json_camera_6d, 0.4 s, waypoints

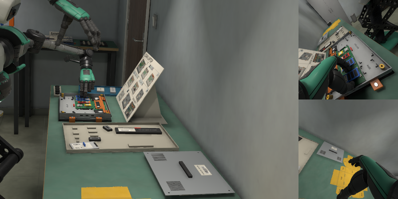R -218 -168 1308, -8 96 27, 99 10 -4, 96, tips 15 -12 123, 21 106 124, 4 106 125, -13 107 122, -28 104 102. L -344 -22 2234, -10 97 24, -22 -26 94, 35, tips 15 -22 124, 24 -72 126, 6 -72 125, -10 -40 65, -21 -40 59. Base. Camera 658, 8 -96 -27
{"right": {"position": [-0.218, -0.168, 1.308], "rotation": [0.069, -0.267, 0.961, 0.994, 0.097, -0.044], "gripper": 0.096, "thumb": [0.015, -0.012, 0.123], "index": [0.021, 0.106, 0.124], "middle": [0.004, 0.106, 0.125], "ring": [-0.013, 0.107, 0.122], "little": [-0.028, 0.104, 0.102]}, "left": {"position": [-0.344, -0.022, 2.234], "rotation": [-0.970, -0.037, -0.241, -0.224, -0.260, 0.939], "gripper": 0.035, "thumb": [0.015, -0.022, 0.124], "index": [0.024, -0.072, 0.126], "middle": [0.006, -0.072, 0.125], "ring": [-0.010, -0.040, 0.065], "little": [-0.021, -0.040, 0.059]}, "base": [0.000, 0.000, 0.000]}

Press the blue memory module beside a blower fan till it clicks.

{"right": {"position": [-0.218, -0.168, 1.308], "rotation": [0.069, -0.269, 0.961, 0.994, 0.097, -0.044], "gripper": 0.096, "thumb": [0.015, -0.012, 0.123], "index": [0.021, 0.106, 0.124], "middle": [0.004, 0.106, 0.125], "ring": [-0.013, 0.107, 0.122], "little": [-0.028, 0.104, 0.102]}, "left": {"position": [-0.343, -0.030, 2.231], "rotation": [-0.970, -0.037, -0.241, -0.223, -0.259, 0.940], "gripper": 0.034, "thumb": [0.015, -0.022, 0.124], "index": [0.024, -0.071, 0.126], "middle": [0.006, -0.071, 0.125], "ring": [-0.010, -0.040, 0.066], "little": [-0.021, -0.039, 0.059]}, "base": [0.000, 0.000, 0.000]}
